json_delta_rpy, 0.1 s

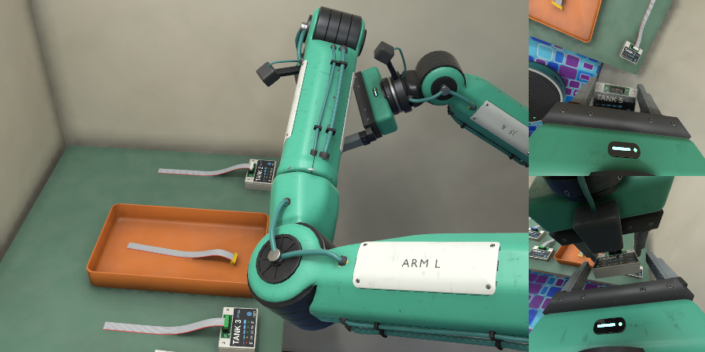R 682 91 204, 59 68 -44, 80 -51 30, 105. L 699 115 197, 32 -5 -95, 81 -51 30, 74. Camera 83 722 788, 59 -50 -63, -64 -77 1

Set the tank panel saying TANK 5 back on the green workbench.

{"right": {"position": {"x": -6.8, "y": -7.5, "z": 5.3}, "grip": 1.00}, "left": {"position": {"x": 11.5, "y": 9.3, "z": -6.2}, "rotation": {"roll": 2.6, "pitch": 0.0, "yaw": 0.2}, "grip": 0.58}}
